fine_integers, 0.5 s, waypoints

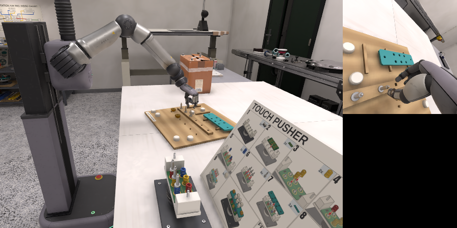R 603 -102 822, 0 0 -100, 77 -64 0, 10, tips 13 23 105, 12 56 106, 6 37 62, -8 34 55. Base. Camera 303 -1099 1220, 18 90 -39, 98 -19 2
60339,-10205,82238,28448,13248,31,1030,1259,2337,10479,1244,5599,10559,573,3655,6167,-838,3405,5516,0,0,0

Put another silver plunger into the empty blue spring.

60408,-10094,78262,28451,13392,55,1041,1267,2318,10482,1231,5589,10554,570,3662,6184,-840,3396,5473,9,15,1
